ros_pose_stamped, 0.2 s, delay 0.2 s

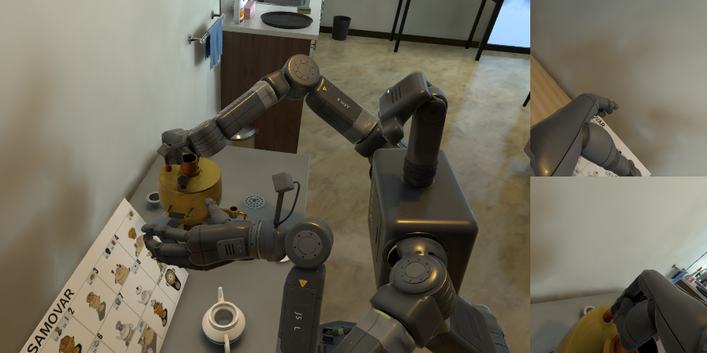R 657 -155 287, 30 -17 -94, 66 -67 33, 0, tips 21 44 80, 17 48 125, 6 44 74, -10 40 66, -22 38 59. L 491 243 465, 73 -64 -24, -66 -75 -1, 96, tips 15 12 123, 21 -106 124, 4 -106 125, -13 -107 122, -28 -104 102. Base. Camera 317 711 921, 6 -80 -60, -99 -12 6
right_pose: {position: {x: 0.6569, y: -0.1552, z: 0.2869}, orientation: {x: 0.908, y: 0.381, z: 0.107, w: 0.139}}
right_gripper: {position: 0.0000}
right_thumb: {thumb_x: 0.0211, thumb_y: 0.0438, thumb_z: 0.0805}
right_index: {index_x: 0.0175, index_y: 0.0481, index_z: 0.1247}
right_middle: {middle_x: 0.0061, middle_y: 0.0437, middle_z: 0.0744}
right_ring: {ring_x: -0.0097, ring_y: 0.0397, ring_z: 0.0662}
right_little: {little_x: -0.0218, little_y: 0.0383, little_z: 0.0595}
left_pose: {position: {x: 0.4906, y: 0.2431, z: 0.4650}, orientation: {x: 0.736, y: -0.277, z: 0.579, w: 0.214}}
left_gripper: {position: 0.0960}
left_thumb: {thumb_x: 0.0151, thumb_y: 0.0120, thumb_z: 0.1231}
left_index: {index_x: 0.0211, index_y: -0.1056, index_z: 0.1242}
left_middle: {middle_x: 0.0040, middle_y: -0.1062, middle_z: 0.1253}
left_ring: {ring_x: -0.0126, ring_y: -0.1069, ring_z: 0.1215}
left_little: {little_x: -0.0281, little_y: -0.1044, little_z: 0.1022}
base: {forward: 0.0000, left: 0.0000, turn_left: 0.000}

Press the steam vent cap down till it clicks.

right_pose: {position: {x: 0.6556, y: -0.1547, z: 0.2680}, orientation: {x: 0.908, y: 0.382, z: 0.104, w: 0.137}}
right_thumb: {thumb_x: 0.0209, thumb_y: 0.0438, thumb_z: 0.0807}
right_index: {index_x: 0.0175, index_y: 0.0473, index_z: 0.1243}
right_middle: {middle_x: 0.0063, middle_y: 0.0434, middle_z: 0.0751}
right_ring: {ring_x: -0.0098, ring_y: 0.0399, ring_z: 0.0666}
right_little: {little_x: -0.0225, little_y: 0.0382, little_z: 0.0598}
left_pose: {position: {x: 0.4901, y: 0.2438, z: 0.4652}, orientation: {x: 0.736, y: -0.277, z: 0.579, w: 0.215}}
base: {forward: 0.0000, left: -0.0001, turn_left: 0.000}
